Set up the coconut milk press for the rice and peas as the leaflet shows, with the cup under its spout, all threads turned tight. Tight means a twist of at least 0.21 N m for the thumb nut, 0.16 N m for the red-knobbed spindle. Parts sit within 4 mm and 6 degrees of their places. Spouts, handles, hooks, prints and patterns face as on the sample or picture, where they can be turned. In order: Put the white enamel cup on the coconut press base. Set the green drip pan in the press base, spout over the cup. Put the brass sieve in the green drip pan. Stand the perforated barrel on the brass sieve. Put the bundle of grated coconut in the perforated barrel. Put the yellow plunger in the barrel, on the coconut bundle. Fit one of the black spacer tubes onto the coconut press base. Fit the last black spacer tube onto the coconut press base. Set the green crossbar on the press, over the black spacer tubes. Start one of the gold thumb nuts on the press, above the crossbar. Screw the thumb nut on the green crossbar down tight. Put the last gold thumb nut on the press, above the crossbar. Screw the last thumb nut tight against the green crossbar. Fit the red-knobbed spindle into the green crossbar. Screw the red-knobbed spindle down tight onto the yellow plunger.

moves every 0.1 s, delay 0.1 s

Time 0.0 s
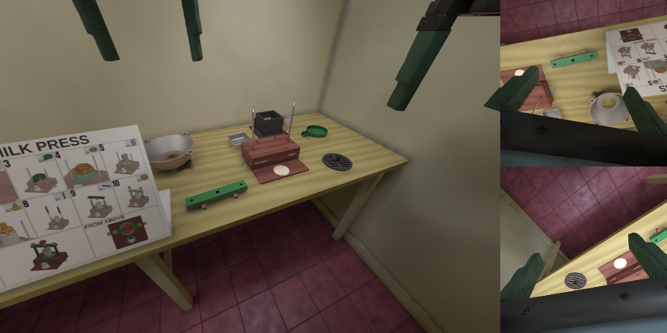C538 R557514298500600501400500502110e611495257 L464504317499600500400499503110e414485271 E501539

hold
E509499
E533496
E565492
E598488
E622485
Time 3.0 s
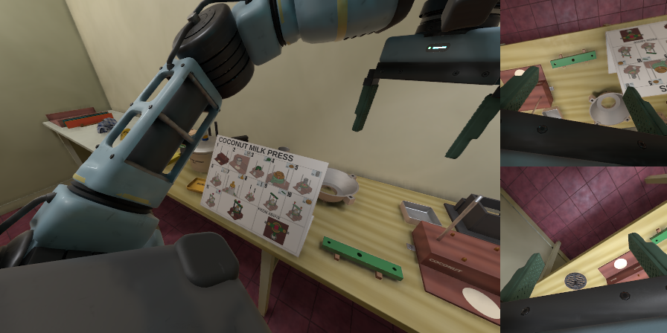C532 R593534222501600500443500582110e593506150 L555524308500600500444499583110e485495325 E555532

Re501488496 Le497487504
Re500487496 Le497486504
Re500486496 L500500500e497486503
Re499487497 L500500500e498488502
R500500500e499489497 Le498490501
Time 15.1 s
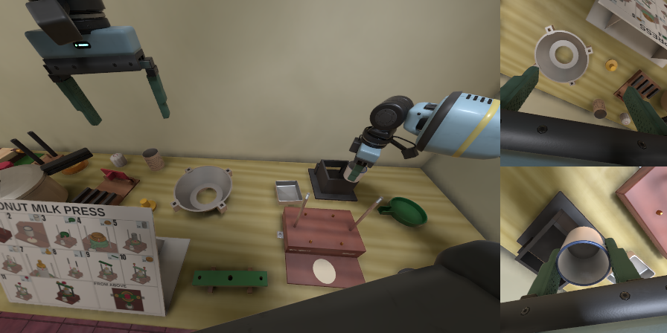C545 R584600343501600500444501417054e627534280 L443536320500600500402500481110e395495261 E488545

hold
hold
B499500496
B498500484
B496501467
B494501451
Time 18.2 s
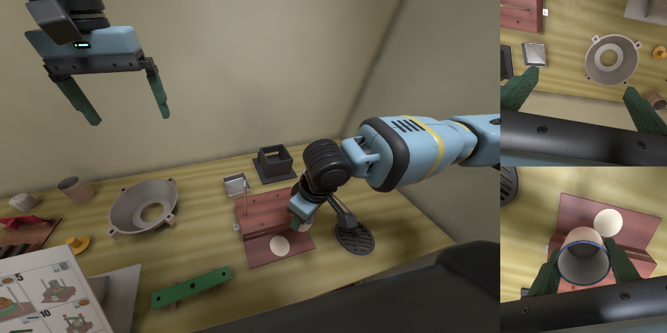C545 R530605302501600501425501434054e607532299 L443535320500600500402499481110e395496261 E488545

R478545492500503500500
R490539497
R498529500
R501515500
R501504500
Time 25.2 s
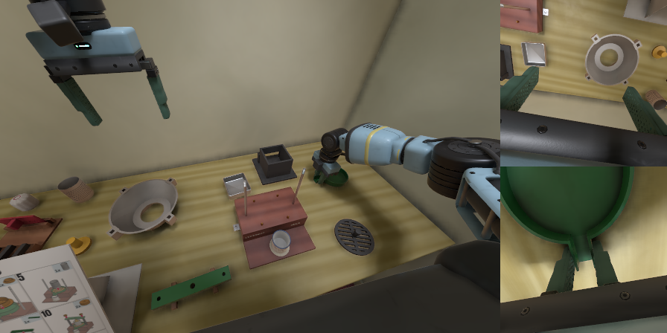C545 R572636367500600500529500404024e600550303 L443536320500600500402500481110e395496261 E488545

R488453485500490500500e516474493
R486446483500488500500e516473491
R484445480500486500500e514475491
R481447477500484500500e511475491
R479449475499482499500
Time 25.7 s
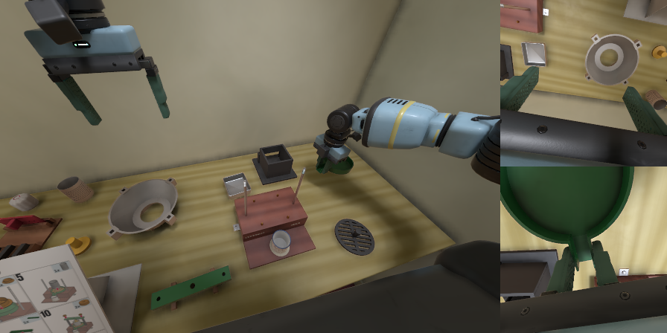C545 R566610359500600501546501411024e609536298 L443535320500600500402500481110e395495261 E488545

R478451474499481499500
R477454472499480500500
R476453472500480500500
R476453472500480500500e498480496
R475455471500480500500e496480498
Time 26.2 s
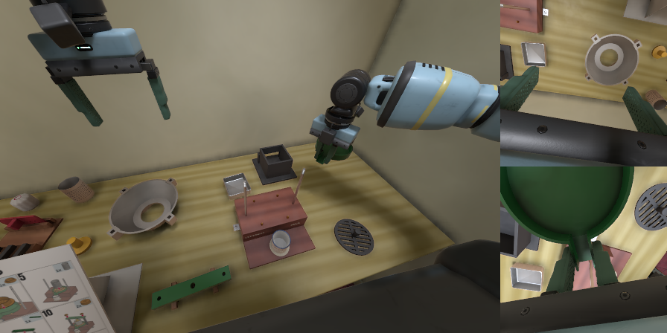C545 R553584345500600501575500434024e612526295 L443536320500600500402499481110e395496261 E488545

R474459469500479500500e494481499
R471470466500476500500e492484501
R469485462499474500500e490490504
R468494461499473500500e488493506
R467499462500472500500e485494508
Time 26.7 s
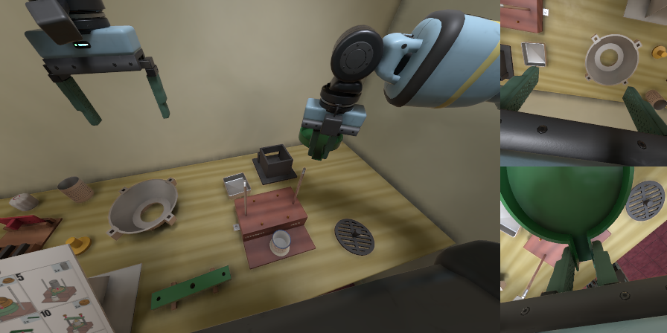C545 R539566327500600500596500471024e608517295 L443535320500600500402500481110e395495261 E488545

R467505461500472500500e483496510
R469513463500475500500e479499512
R477532472500481500500e484508512
R486551483500488500500e488522513
R493561492500494501500e492527512
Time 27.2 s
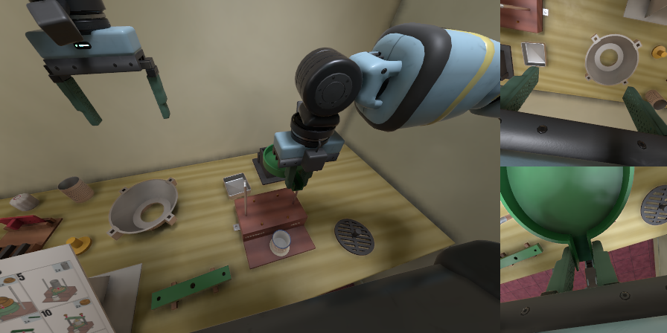C545 R522573307501600500598499519024e599516301 L443536320500600500402500481110e395496261 E488545

R496562496500497501500e493528509
R498558497
R498553497501499500500
R499542498
R499527499
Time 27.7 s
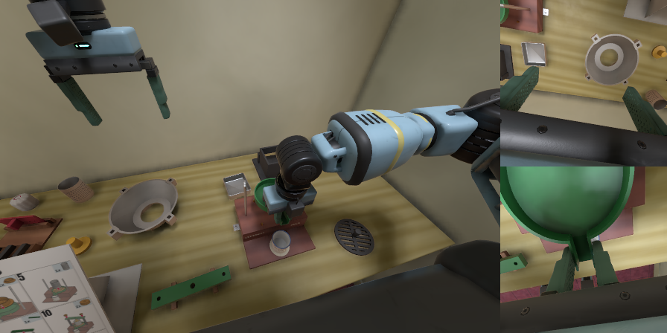C545 R520605304500600499596500526024e594533306 L443536320500600500402499481110e395496261 E488545

R499513500
R500504500
hold
hold
R500507500501499501500
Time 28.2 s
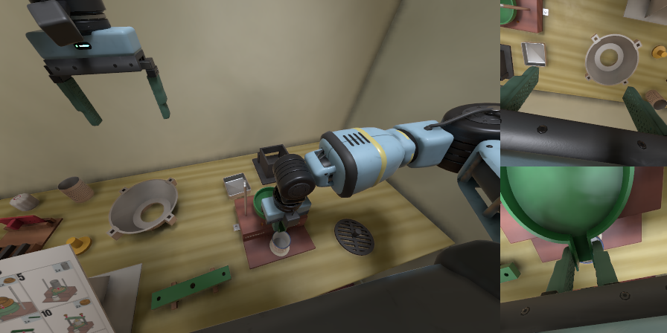C545 R519613303500600500596500526024e593537307 L443536320500600500402500481110e395496261 E488545

R500515501502499501500e499505501
R500517501
R500513500
R500507500
hold
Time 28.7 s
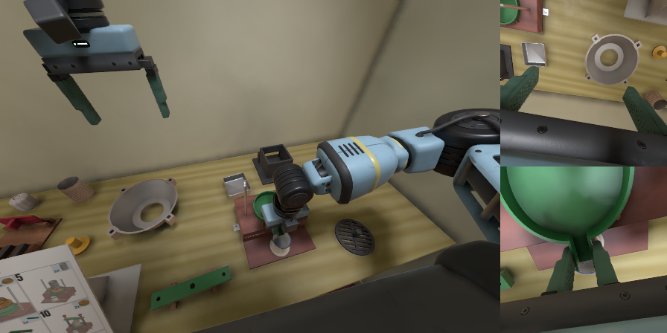C545 R519619303499600501596500527024e592540307 L443535320500600500402500481110e395495261 E488545

hold
R500500500500500500512
hold
hold
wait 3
R501487500
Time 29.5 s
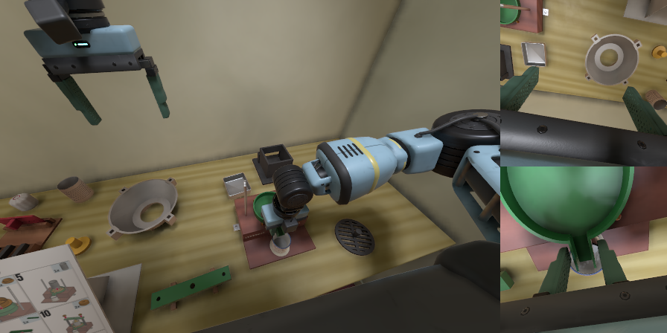C545 R519620303499600501596500527036e592540307 L443535320500600500402500481110e395495261 E488545

R502472501
R506461505
R511458508
R514465508e516481490
R513476505499499500500e513485491
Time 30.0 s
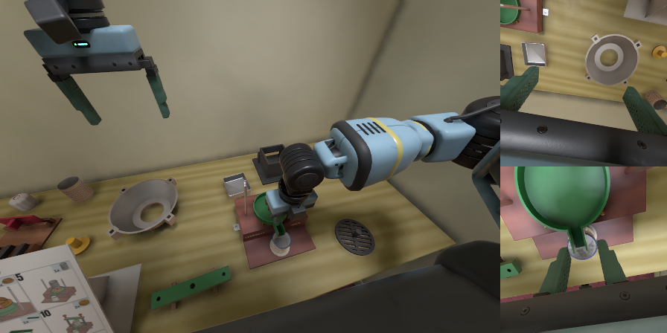C545 R522604305499600502596500527036e597532304 L443535320500600500402500481110e395495261 E488545

R507488503
hold
R500500500
hold
hold
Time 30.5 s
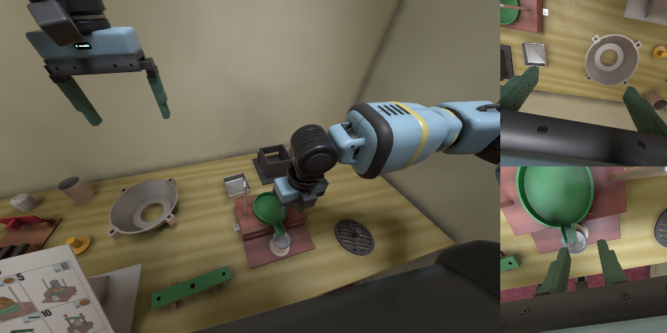C545 R526598307499600501596500528036e601529302 L443536320500600500402500481110e395496261 E488545

B499501499
B498503498
B497506496
B496508494
B494510493
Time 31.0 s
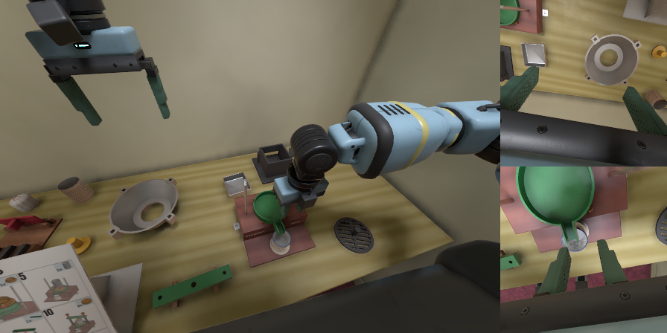C545 R525598307499600501596500528036e601529302 L443536320500600500402499481110e395496261 E488545

B493512492
B492514490
B491516488
B489518487
B488520486
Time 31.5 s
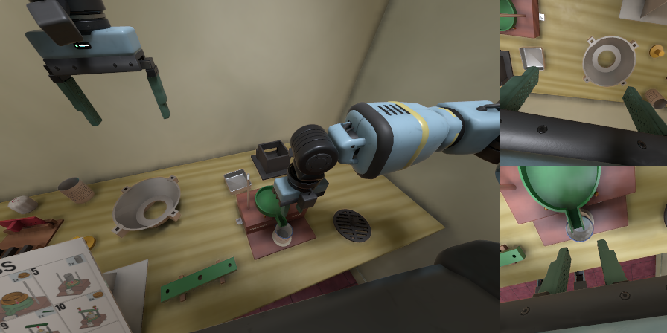C545 R525598307499600501596500528036e601529303 L443536320500600500402499481110e396496261 E488545

B487523484
B487525483
B486526482
B484527480
B483529479
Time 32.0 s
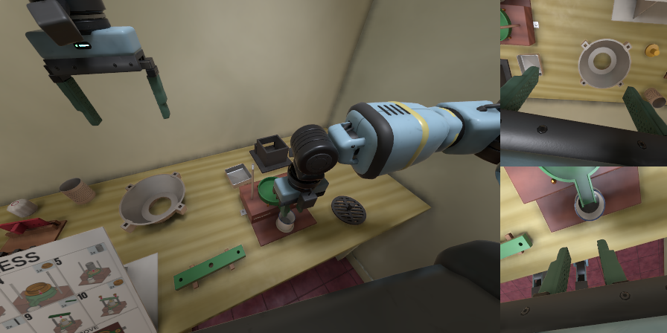C545 R526598307500600501596500528036e602529304 L443536320500600500402500481110e396495261 E488545

B483531478
B482532477
B481533476
B481535476
B480536475
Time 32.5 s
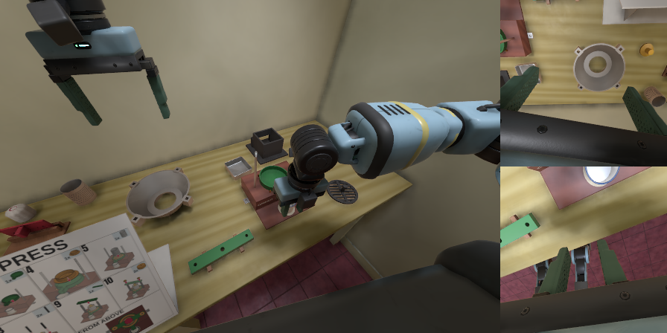C545 R525598307499600501596500528036e602529304 L443536320500600500402499481110e396496261 E488545

B480537474
B479537473
B479538473
B478539473
B478540472
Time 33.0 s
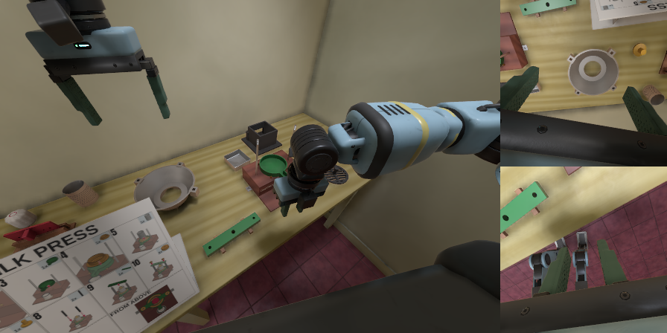C545 R525598307499600501596500528036e602529305 L443536320499600500402499481110e396496261 E488545

B478540472
B478540472
B478540471
B478540471
B478540472
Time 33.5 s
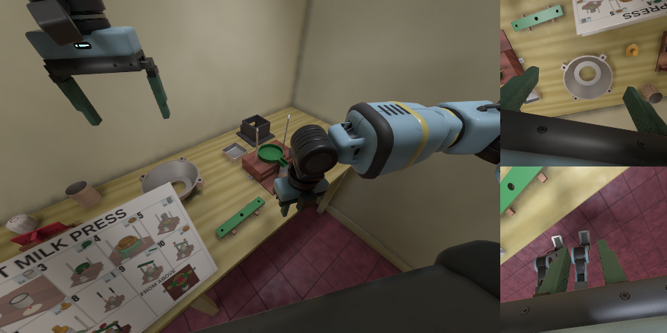C545 R525598307499600501596500528036e602529305 L443536320500600500402499481110e396496261 E488545

B478540472
B478540472
B478539472
B479538473
B479537474
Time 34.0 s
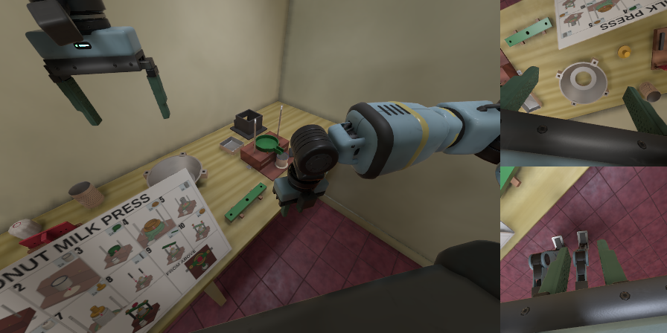C545 R526598307499600501596500528036e602529305 L443536320500600500402500481110e397496262 E488545

B480536475
B480536475
B481534475
B482533476
B482532478
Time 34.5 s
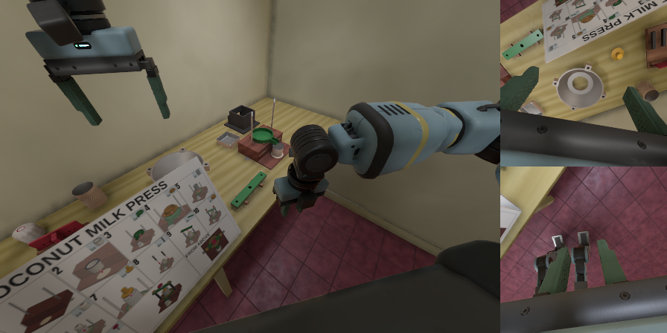C545 R526598307500600501596500528036e602529304 L443536320500600500402500481110e396496262 E488545

B483530479
R500500500 B484528480
B485527481
B486525482
B487523483
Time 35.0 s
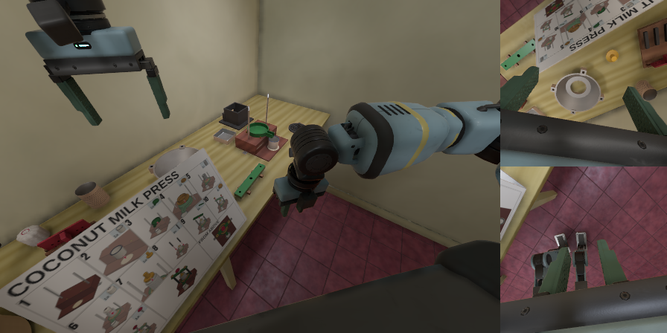C545 R526598307499600501596500528036e602529304 L443536320500600500402499481110e396496261 E488545

B487522485
B488520486
B490518487
B492515489
B492513491
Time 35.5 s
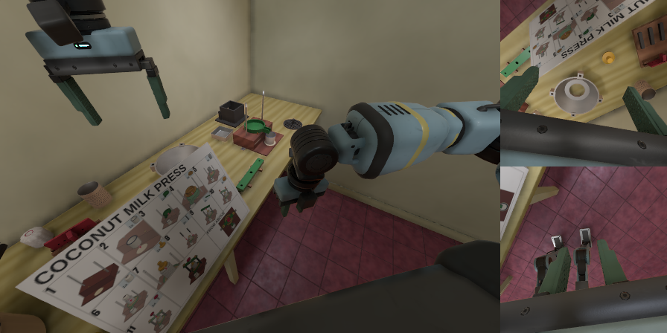C545 R526598307500600501596500528036e602529303 L443536320500600500402500481110e396496261 E488545

B493511492
B495509493
B496507495
B497505497
hold
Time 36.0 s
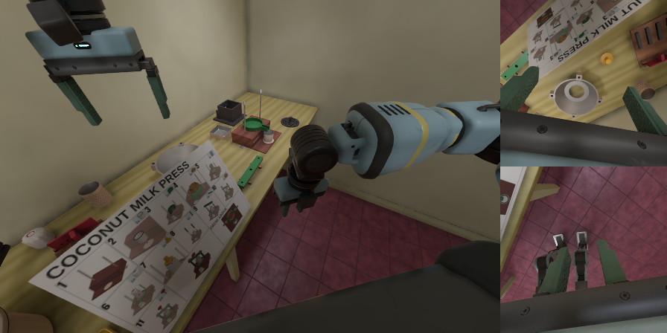C545 R526598307500600501596500528036e602529302 L443536320500600500402500481110e396496261 E488545

hold
hold
hold
hold
hold
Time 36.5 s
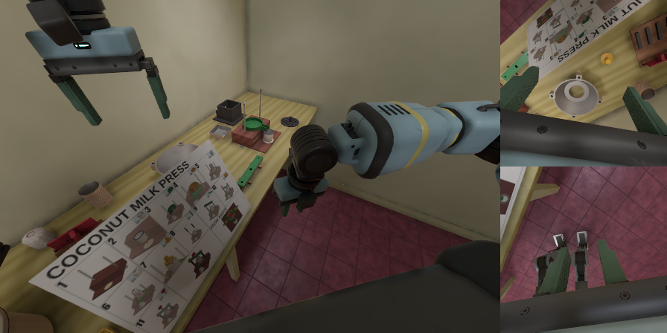C545 R526598307500600501596500528036e601529302 L443536320500600500402500481110e395496261 E488545

B500501499
B500504498
B500505498
B500504499
hold
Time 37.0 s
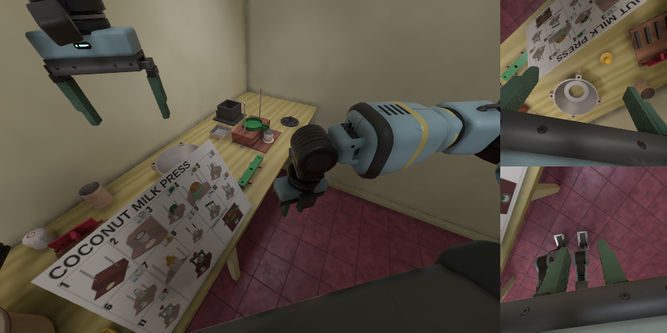C545 R526598307500600501596500528036e602529302 L443536320500600500402500481110e396496261 E488545

hold
hold
L492498496500495500500
L480497490500490500500
L469502484500484500500
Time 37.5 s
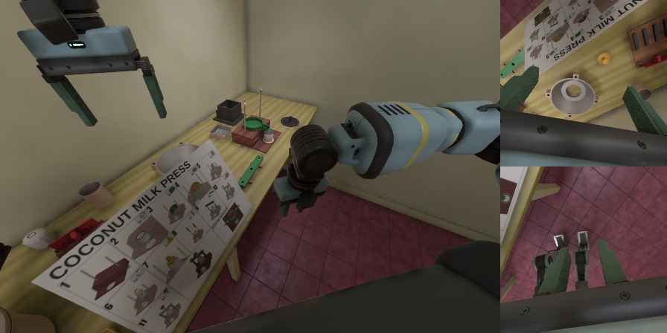C545 R526598307499600501596500528036e601529302 L440535319500600500403499475110e394495260 E488545

L462511480500480500500
L457517479500477500500e467508470
L456520478500476500500e468510468
L456522477500476500500e468515468
L455522477499476500500e471516467
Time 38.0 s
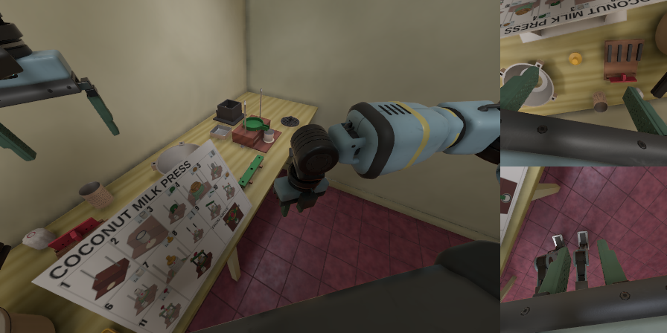C545 R526598307499600501596500528036e601529302 L418543307500600500421500439110e378499246 E488545

L455522477499476500500e474518468
L455523477500476500500e474525467
L455522477500476500500e476529468
L455523477499476500493
L455522477500476500500
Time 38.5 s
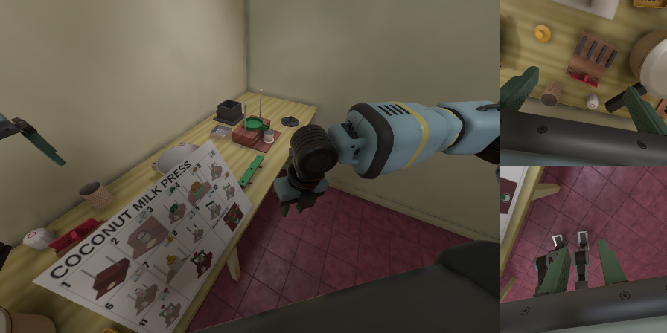C545 R526598307499600501596500528036e601529302 L393555295500600500457500410110e362512227 E488545

L455522477500476500500
L455522477499475501500
L455523477499475501500
L455523477500476500500
L455522477500476500500
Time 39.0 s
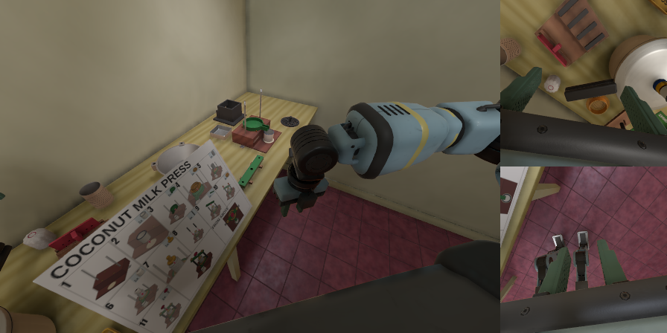C545 R526598307499600501596500528036e601529302 L368568282500600500504500400103e355526209 E488545

L455521477500476500500
L455522477500476501500
L455522478500476501500
L455522478500476500500
L455522477500476500500
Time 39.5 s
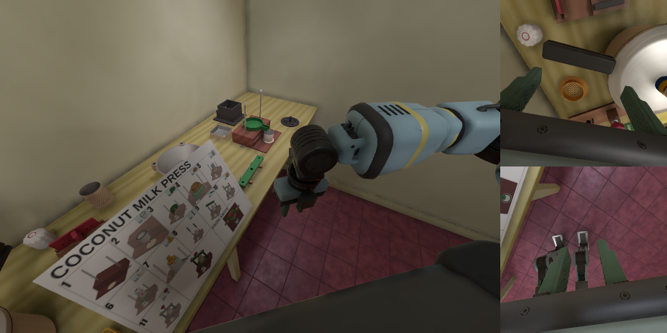C545 R526598307499600501596500528036e601529302 L343580270500600500548500412103e355537196 E488545

L456524477500476501500
L459529479500477501500
L463535481500480500500
L472546486500485500500
L480556491500490501500
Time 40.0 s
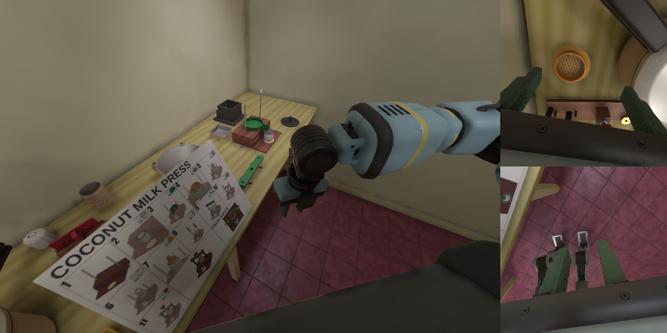C545 R526598307499600501596500528036e601529302 L320597258501600500580499440103e355542190 E488545

L485557494500493501500
L489551495500495501500
L492539496500497501500
L494527497500498500500
L497514499
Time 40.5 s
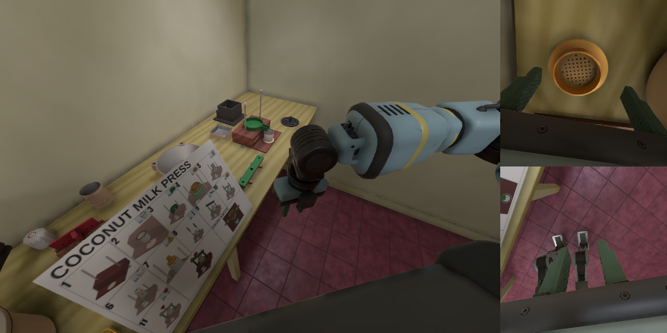C545 R526598307500600501596500528036e601529302 L313623255500600499586500449103e355542195 E488545

hold
hold
hold
L497511499501500500500
L494521497
L495523497
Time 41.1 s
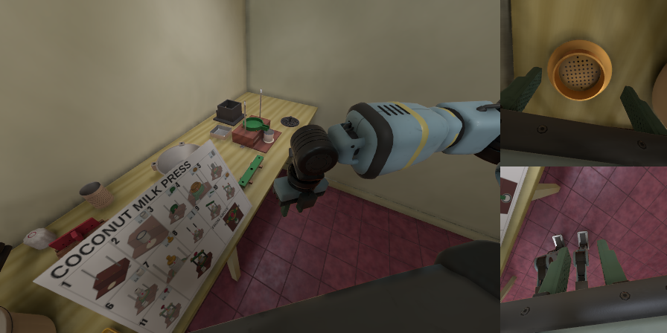C545 R526598307499600501596500528036e601529302 L312627255500600500587500450103e354542197 E488545

L497520499
L499512500500500501500
L500504500
hold
L500500499500500500468
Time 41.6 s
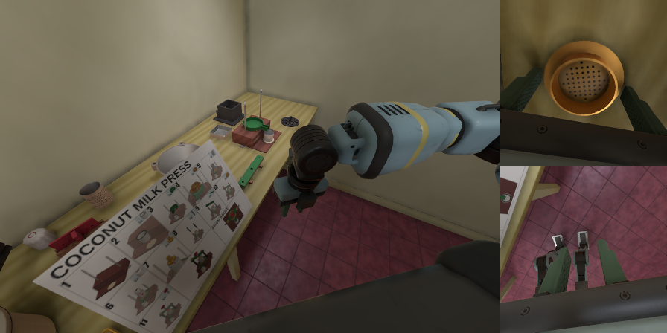C545 R526598307500600501596500528036e601529302 L311636254500600500586500450103e354543202 E488545

hold
hold
hold
hold
hold
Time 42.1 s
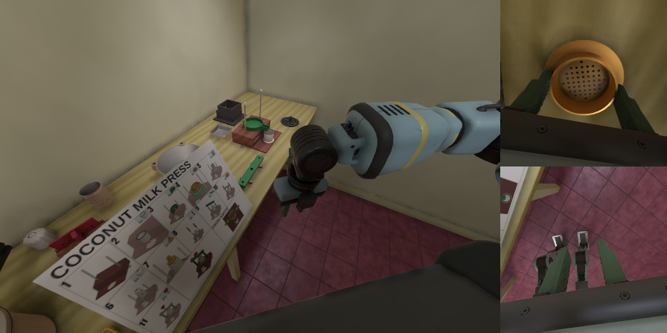C545 R526598307500600501596500528036e601529302 L311636254500600500586500450077e354543202 E488545

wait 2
L502487502
L504472504
L508457507
L512446509
L513440510
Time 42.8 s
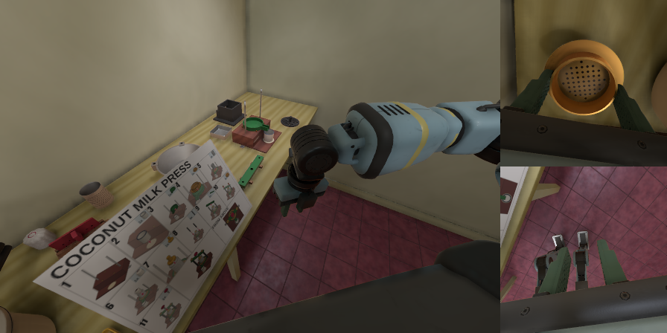C545 R526598307500600501596500528036e601529302 L313622256499600500586501450077e355542196 E488545

L515438512500500499500
L520441517
L527448523
L538467532
L547486539
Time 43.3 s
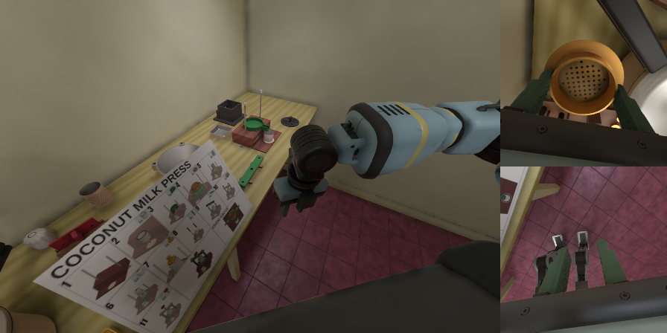C545 R526598307500600501596500528036e601529302 L325591265500600501587501450077e355540193 E488545

L551497543
L551499544
L551502542
L550505541e502491537
L544515537e504492537
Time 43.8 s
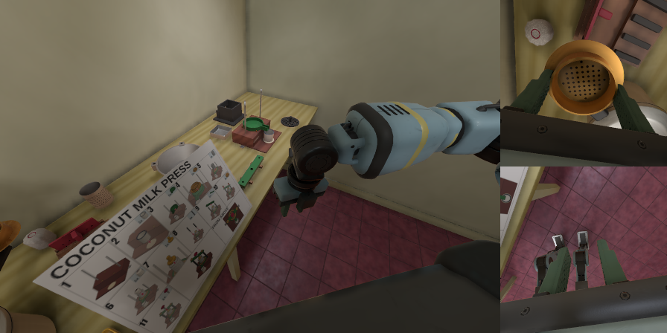C545 R526598307500600501596500528036e601529302 L353591288500600500587500450077e354536209 E488545

L536523531
L525525521
L515519512
L507511505
hold
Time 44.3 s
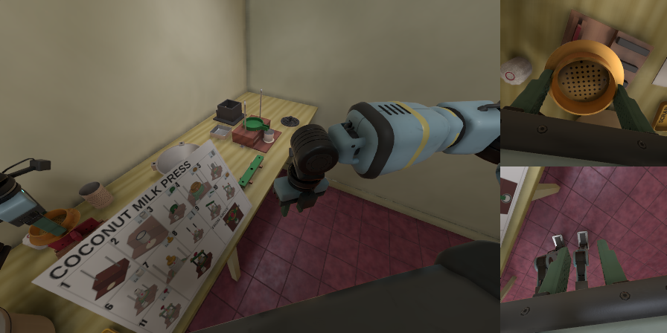C545 R526598307500600501596500528036e601529302 L368602300500600500586500450077e357535224 E488545

hold
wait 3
L499499500
hold
hold
L500499500
